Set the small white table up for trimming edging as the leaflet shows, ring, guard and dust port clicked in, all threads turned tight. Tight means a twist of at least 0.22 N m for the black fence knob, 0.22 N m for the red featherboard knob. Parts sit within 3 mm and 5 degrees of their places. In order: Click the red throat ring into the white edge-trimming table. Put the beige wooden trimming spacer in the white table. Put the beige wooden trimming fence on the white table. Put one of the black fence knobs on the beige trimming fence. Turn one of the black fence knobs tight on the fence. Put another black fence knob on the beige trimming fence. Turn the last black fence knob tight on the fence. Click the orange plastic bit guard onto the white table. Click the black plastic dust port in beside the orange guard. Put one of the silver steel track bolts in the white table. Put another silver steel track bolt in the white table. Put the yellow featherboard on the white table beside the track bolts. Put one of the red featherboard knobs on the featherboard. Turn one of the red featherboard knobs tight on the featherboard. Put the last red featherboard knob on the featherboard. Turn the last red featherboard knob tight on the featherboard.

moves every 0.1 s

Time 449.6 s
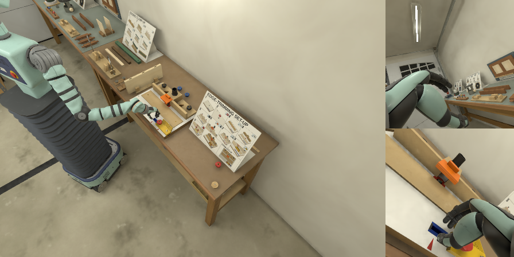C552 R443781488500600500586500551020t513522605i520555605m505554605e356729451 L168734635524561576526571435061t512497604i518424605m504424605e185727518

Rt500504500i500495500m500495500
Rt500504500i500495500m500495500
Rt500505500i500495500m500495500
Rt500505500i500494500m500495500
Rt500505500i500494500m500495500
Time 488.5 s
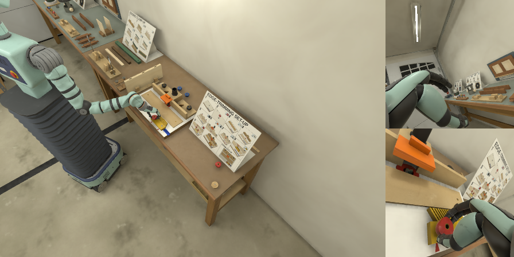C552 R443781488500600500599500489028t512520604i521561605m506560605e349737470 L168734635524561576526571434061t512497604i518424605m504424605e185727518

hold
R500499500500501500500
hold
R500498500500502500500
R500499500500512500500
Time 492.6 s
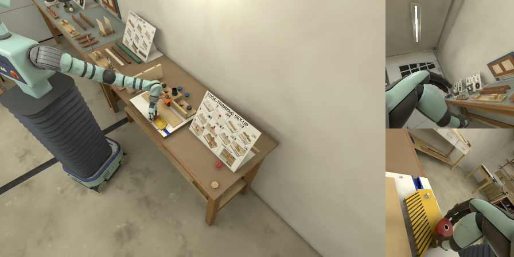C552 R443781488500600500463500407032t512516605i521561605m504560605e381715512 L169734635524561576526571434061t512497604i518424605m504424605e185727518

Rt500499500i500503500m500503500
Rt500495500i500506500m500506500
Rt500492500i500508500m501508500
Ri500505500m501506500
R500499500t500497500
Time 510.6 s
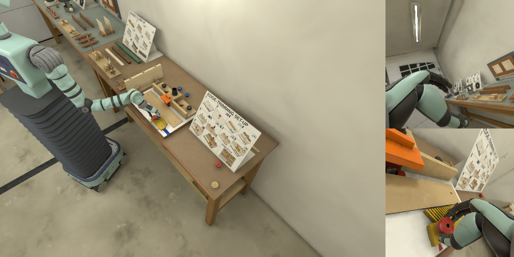C552 R443781488500600500595499468027t510524604i522563605m505564605e350737474 L168734635524561576526571434061t512497604i518424605m504424605e185727518

hold
hold
R500499499500511500500
R500498499500519500500t513534483
R500498500500514501500
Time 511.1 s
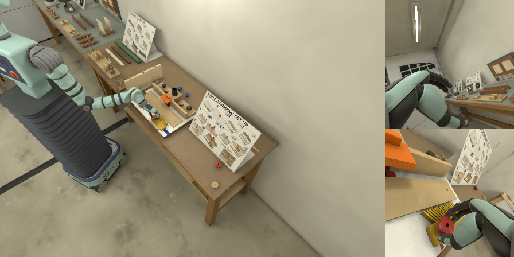C552 R443781488500600500588500453027t511524604i522563605m505564605e350738479 L168734635524561576526571434061t512497604i518424605m504424605e185727518

hold
R500499499500502500500
Rt514534482i495480494
hold
R500499499500503500500
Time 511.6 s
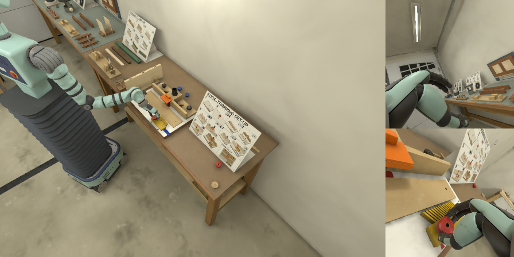C552 R443781488500600500587500452027t512523604i521564605m504563605e350738481 L168734635524561576526571435061t512497604i518424605m504424605e185727518

R501499499500511500500
R500499500500518500500
R500498500500514500500
hold
R500499499499503501500
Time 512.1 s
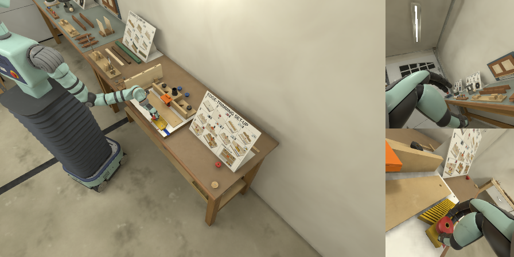C552 R443781488500600500578500438028t512523604i520564605m505563605e351737486 L169734635524561576526571434061t512497604i518424605m504424605e185727518

hold
R500498499500502500500
hold
R500499499500503500500
R500499499500512500500
R500498499500519500500
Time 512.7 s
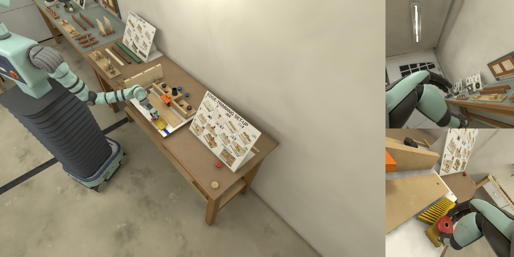C552 R443781488500600500574500433027t512523604i521564605m504562605e352737489 L168734635524561576526571435061t512497604i518424605m504424605e185727518

R501498500500514500500m500487496
hold
R503498502t512535482m501493498
hold
R503499502500503500500
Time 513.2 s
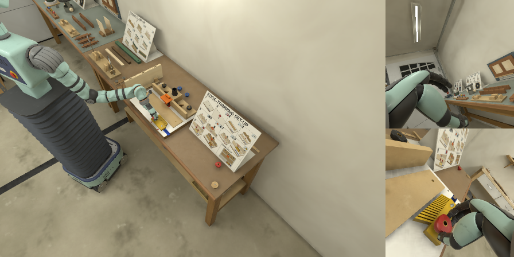C552 R442781487500600500565500424025t513524604i519564605m505558604e354736492 L168734635524561576526571435061t512497604i518424605m504424605e185727518

R504499502500511500500
R504498502500517500500
R504498502500513499500
hold
hold
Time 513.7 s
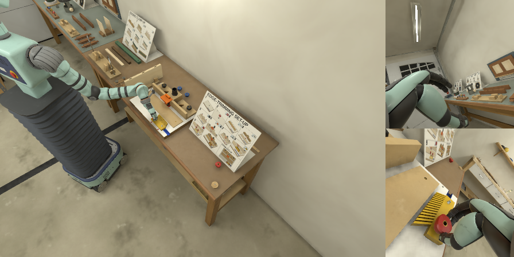C552 R442781488500600499551499414024t510525604i519564605m505559604e356734498 L168734635524561576526571434061t512497604i518424605m504424605e185727518

hold
R504498501501511500500
R504498501501519500500
R504498502500514500500
R505498502t507531485i499482496m500491496
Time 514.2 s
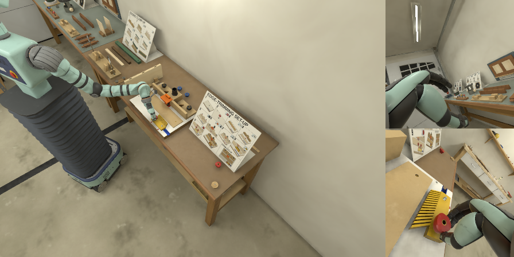C552 R441781488500600500536500407020t510527603i518563605m505555603e359732502 L168734635524561576526571434061t512497604i518424605m504424605e185727518

hold
hold
R506498502500512499500t510531484i499478494m500490496
R506498502500523499500e522485513
R506498502501527500500e526482513
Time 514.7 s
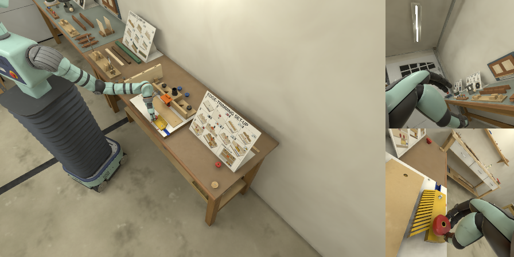C552 R442781487500600499518499402013t504531602i520560605m505553603e364729505 L168734635524561576526571435061t512497604i518424605m504424605e185727518

R505498502501527500500t513530485m499490496
R505498502500527500500
R505498502500526500500
R505497501500516500500t515526487i497481494m500491496
R505497501
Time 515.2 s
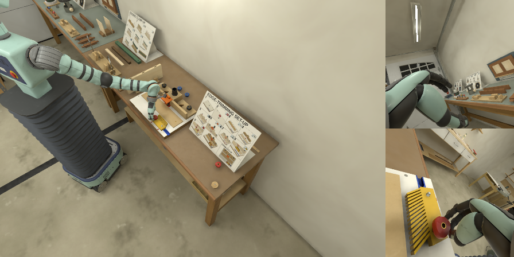C552 R442781488500600499473499404000t500541598i522558605m504549602e376720510 L168734635524561576526571435061t512497604i518424605m504424605e185727518

R505497501501501500500
Rt516522488i496480494m501490496
Rm501491496
Rt513509497i496488497m501498499
Rt509481506i497504500m500512502
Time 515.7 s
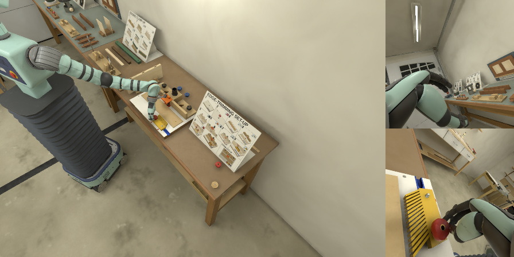C552 R442781487500600500473500404000t503548596i521556605m506552604e377719510 L168734635524561576526571435061t512497604i518424605m504424605e185727518

Rt505461508i499516500m500521501
Rt506455508i500519500m500520502
Rt509450506i500514500
Rt513448503i499506500m500505500
Rt518463498i499501500
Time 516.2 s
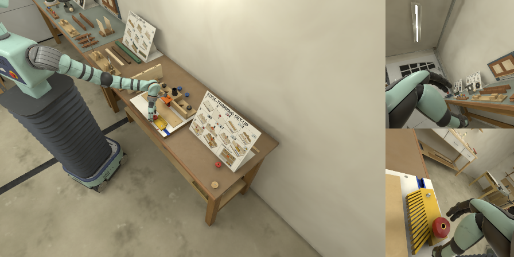C552 R442780488500600500473500404059t509502604i520574605m506573606e377719510 L168734635524561576526571435061t512497604i518424605m504424605e185727518

Rt506497500
Rt499512502
Rt496515502
Rt497509501
hold
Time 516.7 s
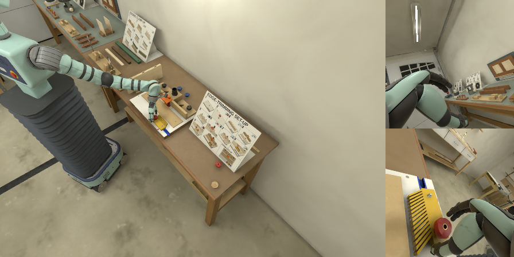C552 R443780488500600500473500404057t513504604i520574605m506573605e377719510 L168734635524561576526571435061t512497604i518424605m504424605e185727518

hold
Rt500501500
hold
hold
hold
hold
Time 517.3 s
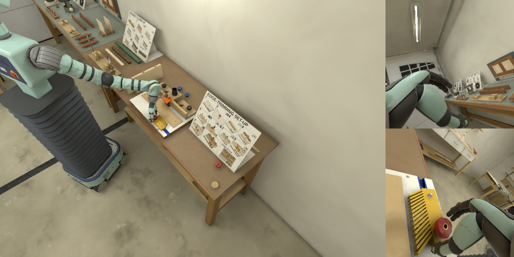C552 R443781488500600500473500404056t513505604i520574605m506573605e377719510 L169734635524561576526571434061t512497604i518424605m504424605e185727518

hold
R500498500
R500494500
R500488500
R500483500
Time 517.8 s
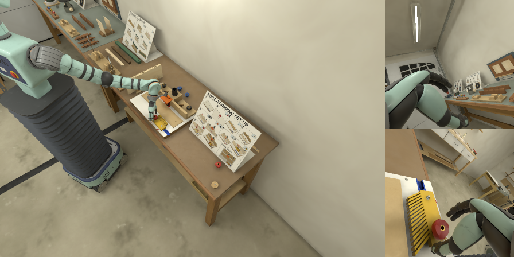C552 R443778488500600500473500404056t513505604i520574605m506573605e376719511 L169734635524561576526571434061t512497604i518424605m504424605e185727518

R499481500
R499487499
hold
R500498500
hold
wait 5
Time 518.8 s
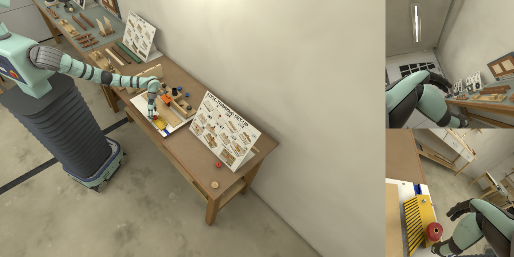C552 R443773488500600500473500404056t513505604i520574605m506573605e375718513 L169734635524561576526571434061t512497604i518424605m504424605e185727518

R500499500500495500500t500503500i500498500m500498500
R500499500500490500500t500504500
R500499499500487500500t501516499i500492500m500492499
R500499499500484500500t500501500i500499500m500499500
R500499499500482500500t500513499i500492500m500493499
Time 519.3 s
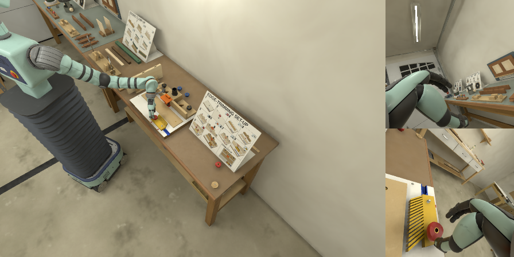C552 R443773488500600500492500400041t513514604i520569605m506568605e370723512 L169734635524561576526571434061t512497604i518424605m504424605e185727518

R500499499500482500500t499495500i500501500m500501500
R500499500500482500500
R500499500500482500500m500503501
R501499499500482500500t500496500
R500499499500482500500e487512482
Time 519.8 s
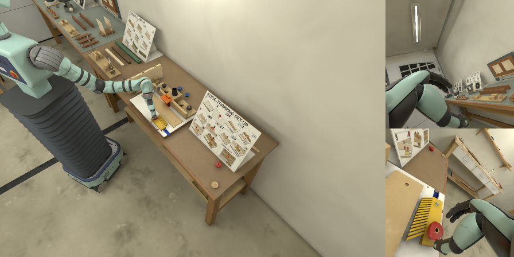C552 R443773488499600500527500404047t512510604i520569605m506569605e362729506 L168734635524561576526571434061t512497604i518424605m504424605e185727518

R500499499500482499500
R500499499501482500500
R500499499501482500500
R501500499500482500500
R501500500500482500500
